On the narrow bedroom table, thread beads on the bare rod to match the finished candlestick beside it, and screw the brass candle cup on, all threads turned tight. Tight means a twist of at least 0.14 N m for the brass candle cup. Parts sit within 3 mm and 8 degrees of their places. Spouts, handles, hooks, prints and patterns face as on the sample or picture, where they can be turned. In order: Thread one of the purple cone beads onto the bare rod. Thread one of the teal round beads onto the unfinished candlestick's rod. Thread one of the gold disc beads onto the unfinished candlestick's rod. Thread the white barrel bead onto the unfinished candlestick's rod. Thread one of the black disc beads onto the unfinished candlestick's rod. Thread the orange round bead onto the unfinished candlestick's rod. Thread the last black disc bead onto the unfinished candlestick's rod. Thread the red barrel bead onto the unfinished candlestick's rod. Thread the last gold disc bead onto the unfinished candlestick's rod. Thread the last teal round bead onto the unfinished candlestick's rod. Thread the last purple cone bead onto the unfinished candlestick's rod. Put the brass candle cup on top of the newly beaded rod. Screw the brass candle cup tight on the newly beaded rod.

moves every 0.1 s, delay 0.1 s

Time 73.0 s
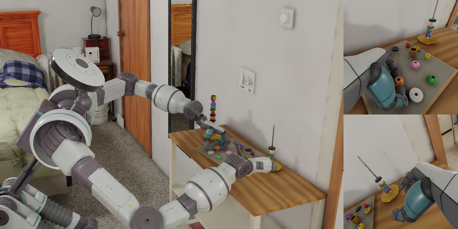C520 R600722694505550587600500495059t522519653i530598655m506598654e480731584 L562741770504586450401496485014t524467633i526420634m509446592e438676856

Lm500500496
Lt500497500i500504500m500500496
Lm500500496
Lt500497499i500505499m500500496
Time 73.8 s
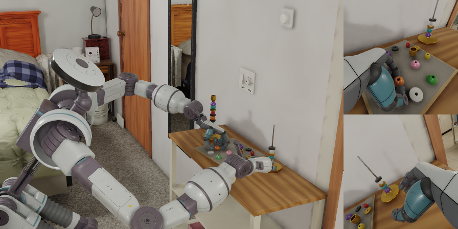C520 R600722694505550587600500495059t522519653i530598655m506598654e480731584 L562740770503586450401495485012t525465633i526421635m509446581e438676856

L503472497499499500500t500496499
L511458491500495500500t500497499i500504499e507483496
L519453485500491501500t500498499i500502499m500500501e518478489
L528455477500488501500i500503499m500500503e528478482
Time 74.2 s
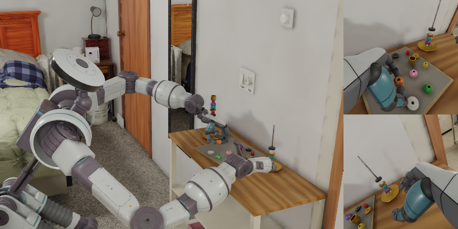C520 R599722694505550587600500495059t522519653i530598655m506598654e480731584 L566726767506586449402495479012t524465633i526421635m509445580e442670854

L534462473501485500500e535482476
L536466470501483500500t500497499i501504499m500500501e540481470
L537465469501483500500i501505498m500500499e541479466
L537464470500483499500t500496498m500500498e540477463
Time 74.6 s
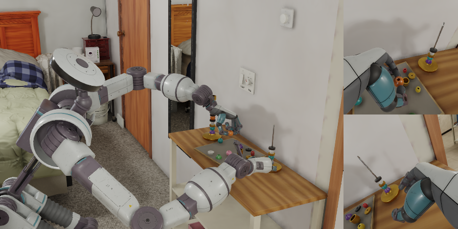C520 R600722694505550587600500495059t522519653i530598655m506598654e480731584 L581711756516586452409494458012t524465633i526421635m509445582e457662843

L537464470501483499500i501505498m500500498
L536464470501483499500m500499498
L536465469501483500500
L537466469501482500500e536478448
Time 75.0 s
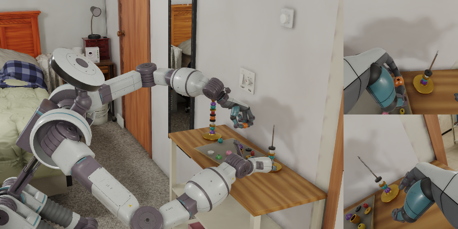C520 R600722694505550587600500495059t522519653i530598655m506598654e480731584 L596696744527586457422494438012t524465633i527421635m509444579e472654826

L538464469501482499500e534475443
L538465468501483499500e532478439
L537471469501485500500e530482436
L537483471500489500500
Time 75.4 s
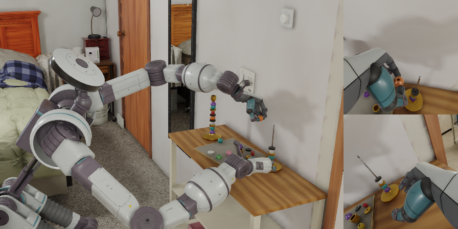C520 R600722694505550587600500495059t522519653i530598655m506598654e480731584 L612682731536587465438494422012t524465633i527421635m509444579e486645801

L533497475500493499500
L524510484
L513515492
L505512498
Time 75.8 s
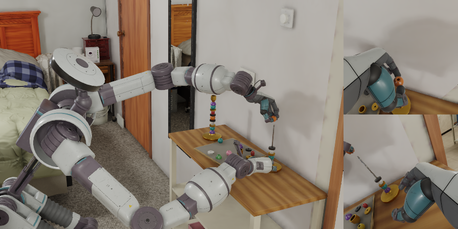C520 R600722693505550587600500495059t522519653i530598655m506598654e480731584 L622684724538587467443494418012t524465633i527421635m509444579e492647787

Lt500498499i500504498
Lt501499500i500503499m500501501
Lm500501503
L500501500m500501504
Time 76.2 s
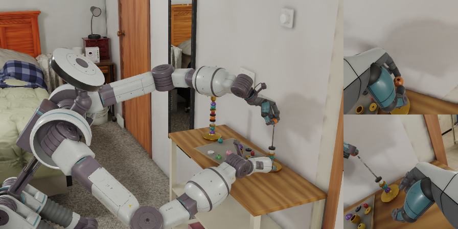C520 R600722694505550587600500495059t522519653i530598655m506598654e480731584 L622685724538586467443494418012t525466634i526421635m509445581e492648787

L501503501t500498499
L501505501
L500506500
L500506499m500500501
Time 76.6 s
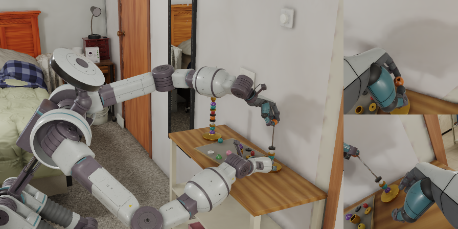C520 R600722694505550587600500495059t522519653i530598655m506598654e480731584 L623686724538586467443494418012t525466634i526421635m509445583e493649787

L500505500
hold
hold
hold
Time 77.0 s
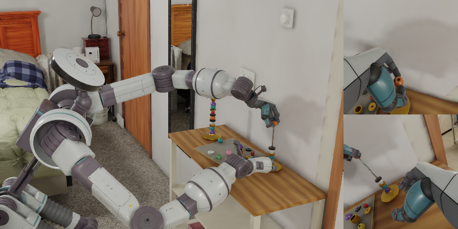C520 R600722694505550587600500495059t522519653i530598655m506598654e480731584 L623688724538586467443494418012t525466634i526421635m509445584e493649787

L500508500e500499500
L500517499
L500527499
L500533500
